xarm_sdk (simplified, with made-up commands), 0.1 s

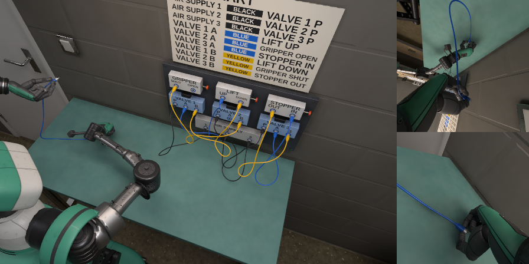R 554 80 -4, 0 0 -100, 91 42 0, 2, tips 17 34 107, 18 59 108, 6 43 74, -10 40 66, -22 39 59. L 528 196 359, 89 -45 3, 24 54 81, 2, tips 16 -39 125, 24 -60 126, 6 -54 126, -10 -43 56, -22 -42 51. Base. Camera -19 -619 1104, 56 21 -80, 34 -94 -1
right.set_servo_cartesian([553.9, 79.5, -3.9, -179.7, 0.2, 114.7])
right.set_gripper_position(19)
right.move_thumb(17.4, 34.1, 106.8)
right.move_index(18.2, 59.1, 107.9)
right.move_middle(6.3, 43.3, 74.0)
right.move_ring(-9.9, 39.9, 65.8)
right.move_little(-21.6, 39.4, 59.3)
left.set_servo_cartesian([528.5, 196.0, 359.2, 87.7, 36.0, 61.7])
left.set_gripper_position(20)
left.move_thumb(15.8, -39.4, 124.8)
left.move_index(24.3, -59.5, 126.1)
left.move_middle(6.0, -53.7, 125.6)
left.move_ring(-10.5, -43.2, 55.6)
left.move_little(-22.1, -42.0, 50.7)
base.move(0.0, 0.0, 0.0)

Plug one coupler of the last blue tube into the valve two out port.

right.set_servo_cartesian([552.6, 79.1, -7.1, -179.4, 0.2, 114.8])
right.set_gripper_position(0)
right.move_thumb(18.4, 37.9, 103.8)
right.move_index(19.2, 54.7, 104.8)
right.move_middle(6.3, 43.3, 72.0)
right.move_ring(-9.9, 39.9, 63.8)
right.move_little(-20.6, 39.4, 57.3)
left.set_servo_cartesian([528.8, 196.0, 359.2, 87.8, 36.0, 61.7])
left.set_gripper_position(0)
left.move_thumb(16.3, -52.0, 120.7)
left.move_index(23.1, -52.6, 123.6)
left.move_middle(5.8, -47.8, 122.7)
left.move_ring(-10.7, -43.5, 55.5)
left.move_little(-21.6, -42.0, 50.6)
base.move(0.0, -0.1, 0.0)
